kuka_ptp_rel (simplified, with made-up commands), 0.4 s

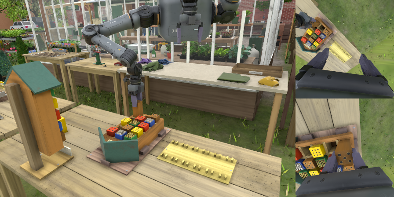R joints 45 74 -84 127 -65 -31 80, 259 -328 171, 0 0 -100, -82 57 0, 43. L joints 143 4 -109 117 -50 40 -152, 318 -40 527, 0 0 -100, 0 100 0, 94. Torso joints 735. Base. Camera 1383 -300 657, -93 3 -38, 5 100 -5

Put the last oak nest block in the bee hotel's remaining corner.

R: PTP_REL {A1 -1.96, A2 -1.24, A3 -0.86, A4 -2.88, A5 3.33, A6 -1.16, A7 -2.91}
R: GRIP(33.5)
